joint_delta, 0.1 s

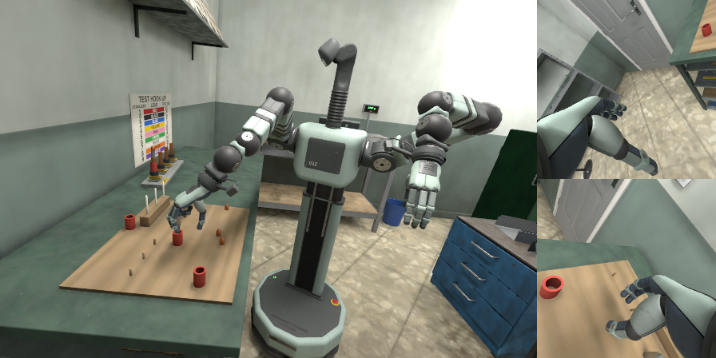R joints 128 -14 -7 77 16 -26 47, 651 -219 107, 3 4 -100, 71 -71 0, 41, tips 12 12 104, 20 67 105, 5 66 105, -8 34 56. L joints 152 49 50 110 65 -8 -33, 504 268 242, 0 0 -100, -100 0 0, 81, tips 13 10 103, 18 -89 104, 3 -89 105, -11 -90 102. Torso joints 706. Base. Camera 1077 158 455, -87 -35 -34, -41 91 11

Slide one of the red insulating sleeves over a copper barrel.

R438478497393476478445501t500500500i500500500m500500500r500500499 B500500500
